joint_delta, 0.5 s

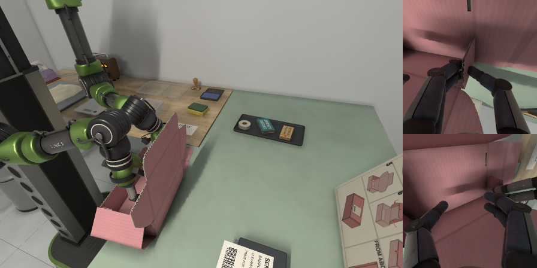R joints -17 4 103 -12 -104 -77, 488 -53 88, 8 50 -86, -7 87 49, 67, tips 0 -50 146, 12 33 146, -12 34 147. L joints -27 -3 101 -34 -88 -55, 509 69 51, 46 -25 -85, 6 97 -25, 0, tips 0 3 141, 12 -9 147, -12 -10 146. Torso joints 701. Base. Camera 818 -402 588, -31 74 -59, 93 36 -4

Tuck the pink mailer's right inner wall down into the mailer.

R698485625564442291488t500513500i500501500m500502500 L502503485503502500500t500478487i500525487m500526487 B500500500
